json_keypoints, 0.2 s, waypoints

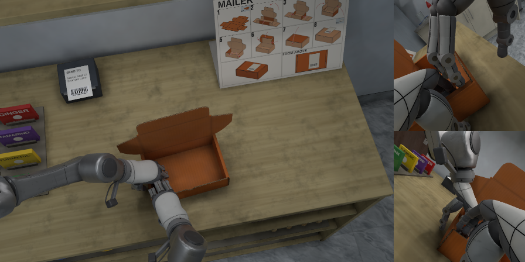R 490 -32 74, 28 6 -96, 94 17 29, 72, tips 11 7 134, 25 96 135, 6 95 135, -11 95 131. L 573 -8 20, 0 0 -100, -7 100 0, 26, tips 15 -30 134, 25 -72 135, 6 -72 134, -11 -73 131. Base. Camera 162 -68 1298, 40 -8 -91, -20 -98 0
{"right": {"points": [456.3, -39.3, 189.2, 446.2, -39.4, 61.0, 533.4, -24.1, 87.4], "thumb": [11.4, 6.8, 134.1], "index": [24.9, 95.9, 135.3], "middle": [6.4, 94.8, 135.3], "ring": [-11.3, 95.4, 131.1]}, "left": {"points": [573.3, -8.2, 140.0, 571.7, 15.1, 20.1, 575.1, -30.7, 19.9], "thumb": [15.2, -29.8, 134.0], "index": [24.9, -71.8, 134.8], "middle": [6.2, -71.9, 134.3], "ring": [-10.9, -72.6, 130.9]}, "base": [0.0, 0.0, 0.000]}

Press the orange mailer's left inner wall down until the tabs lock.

{"right": {"points": [464.1, -37.4, 175.4, 454.1, -39.7, 49.8, 528.3, -26.7, 67.5], "thumb": [11.2, 7.0, 134.1], "index": [24.2, 87.9, 136.3], "middle": [6.4, 94.6, 135.5], "ring": [-11.3, 95.6, 131.1]}, "left": {"points": [574.9, -8.2, 139.1, 573.1, 16.1, 19.2, 576.6, -31.5, 19.0], "thumb": [15.1, -28.5, 134.1], "index": [24.8, -72.7, 135.7], "middle": [6.2, -72.2, 134.4], "ring": [-10.9, -72.5, 130.9]}}
